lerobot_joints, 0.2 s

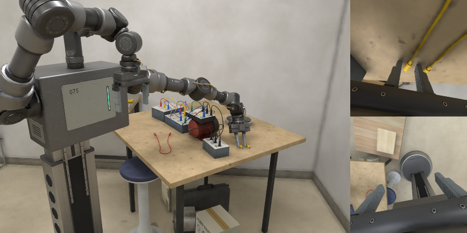R joints 138 -4 -87 109 -69 44 -147, 312 54 422, 0 0 -100, 0 -100 0, 110. L joints 53 73 -105 25 -32 62 37, 351 799 16, 38 -28 -88, 60 80 0, 28. Torso joints 746. Base. Camera 1045 -537 709, -63 70 -34, 74 67 0
{"right_j1.pos": 138.4, "right_j2.pos": -4.2, "right_j3.pos": -86.7, "right_j4.pos": 108.8, "right_j5.pos": -68.9, "right_j6.pos": 44.5, "right_j7.pos": -146.8, "right_grip.pos": 100, "left_j1.pos": 53.5, "left_j2.pos": 72.6, "left_j3.pos": -104.8, "left_j4.pos": 25.0, "left_j5.pos": -32.3, "left_j6.pos": 62.4, "left_j7.pos": 36.6, "left_grip.pos": 26, "t1.pos": 746.2, "forward.pos": 0.0, "left.pos": 0.0, "turn_left.pos": 0.0}

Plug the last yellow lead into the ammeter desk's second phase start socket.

{"right_j1.pos": 138.4, "right_j2.pos": -4.3, "right_j3.pos": -86.7, "right_j4.pos": 108.7, "right_j5.pos": -69.0, "right_j6.pos": 44.5, "right_j7.pos": -146.9, "right_grip.pos": 100, "left_j1.pos": 53.5, "left_j2.pos": 72.3, "left_j3.pos": -105.3, "left_j4.pos": 24.3, "left_j5.pos": -31.9, "left_j6.pos": 63.0, "left_j7.pos": 37.0, "left_grip.pos": 0, "t1.pos": 746.1, "forward.pos": 0.1, "left.pos": 0.0, "turn_left.pos": 0.0}
